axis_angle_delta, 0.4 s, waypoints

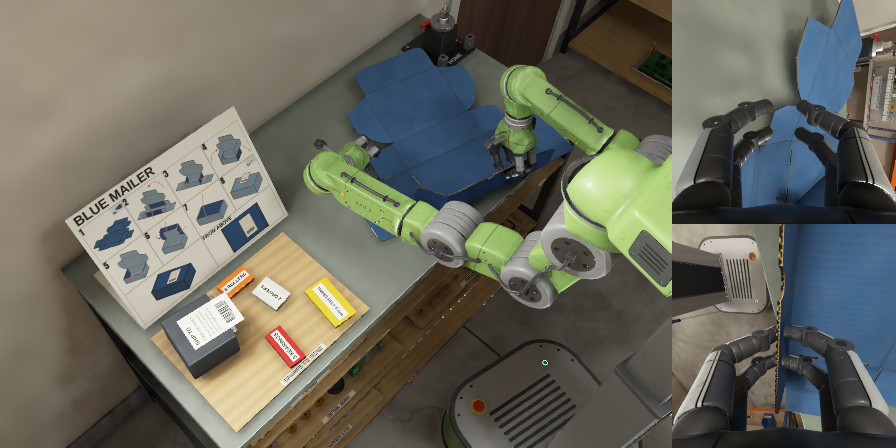R 440 -61 62, -16 -1 -99, 99 4 -16, 0, tips 18 -8 142, 18 6 142, -18 3 139, -18 -10 143. L 659 212 58, 40 -67 -63, 6 -67 74, 26, tips 18 21 147, 18 -21 147, -18 -21 146, -18 22 147. Base. Camera -193 823 1338, 47 -29 -83, -53 -85 0

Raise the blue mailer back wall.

right position: 0.0 0.0 0.0; rotation: 0.38 0.89 0.26 0.1; thumb: 0.0 0.9 -0.5; index: 0.1 -1.6 -0.9; middle: 0.1 -1.5 -0.9; ring: 0.1 2.3 -1.2
left position: 7.8 -0.7 0.0; rotation: 0.38 -0.79 0.48 8.2; gripper: 2.6; thumb: 0.0 0.1 0.0; index: 0.0 0.0 0.0; middle: 0.0 0.0 0.0; ring: 0.0 0.0 0.0
base: 0.0 0.0 0.0
